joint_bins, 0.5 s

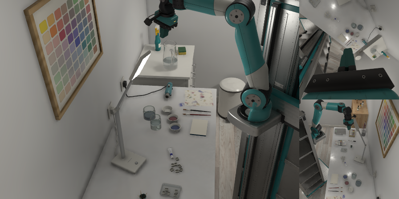R joints 63 11 81 23 76 -99, 391 -516 1486, 0 -21 -98, 23 -95 21, 0. Torso joints 907. Camera 1181 573 2070, -44 -69 -57, -82 57 -6

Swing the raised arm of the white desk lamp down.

85 139 118 106 112 172 1 128
